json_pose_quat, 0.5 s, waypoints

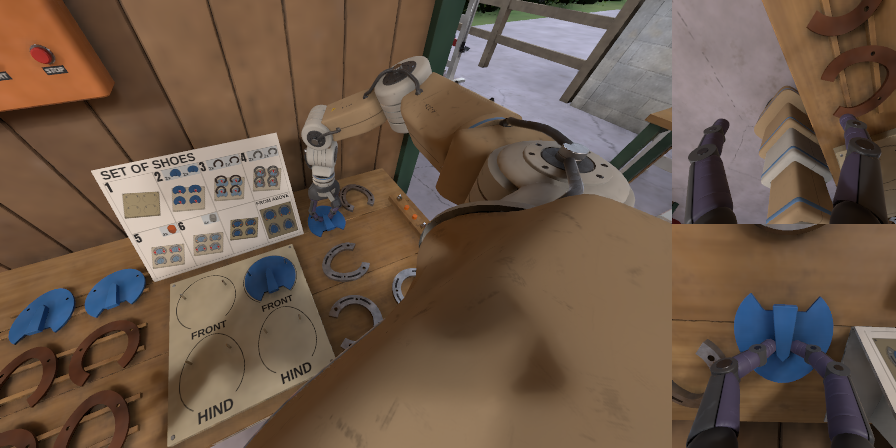R 417 -446 22, 0 0 -100, 48 88 0, 15, tips 0 -17 147, 0 15 148. L 307 310 98, 0 0 -100, 64 -77 0, 126, tips 0 75 146, 0 -74 147. Base. Head -51 50. Camera 68 -61 599, 40 -51 -76, -78 -62 0
{"right": {"position": [0.417, -0.446, 0.022], "rotation": [0.000, -0.245, -0.969, -0.001], "gripper": 0.015, "thumb": [0.000, -0.017, 0.147], "index": [0.000, 0.015, 0.148]}, "left": {"position": [0.307, 0.310, 0.098], "rotation": [0.001, -0.940, -0.341, 0.001], "gripper": 0.126, "thumb": [0.000, 0.075, 0.146], "index": [0.000, -0.074, 0.147]}, "base": [0.000, 0.000, 0.000], "head": [-0.897, 0.867]}

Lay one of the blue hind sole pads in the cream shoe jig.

{"right": {"gripper": 0.000, "thumb": [0.000, 0.022, 0.119], "index": [0.000, -0.037, 0.102]}, "left": {"position": [0.307, 0.309, 0.098]}}
